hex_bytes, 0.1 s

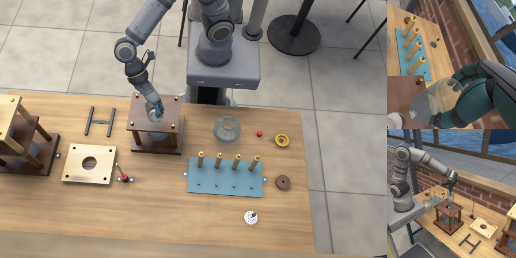R -108 898 530, 0 100 -1, 58 -1 -81, 51, tips 12 6 105, 17 70 105, 3 70 105. Base. Camera 1206, 2 90 45, 100 -3 0

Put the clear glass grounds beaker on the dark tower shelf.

8437988388008008008D0800800800800800800800800800800800800
